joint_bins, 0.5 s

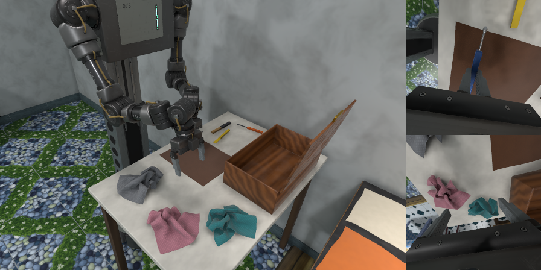R joints 25 -5 -8 88 -14 -102 23, 590 -160 194, 21 0 -98, 0 100 0, 110. L joints -5 -2 -23 103 -25 -99 -43, 335 92 62, 1 0 -100, 100 2 1, 12. Torso joints 946. Base. Camera 1098 -664 822, -55 61 -57, 72 69 4

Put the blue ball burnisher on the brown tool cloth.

128 128 128 128 128 128 128 255 143 127 106 102 132 140 147 0 128 128 128 128
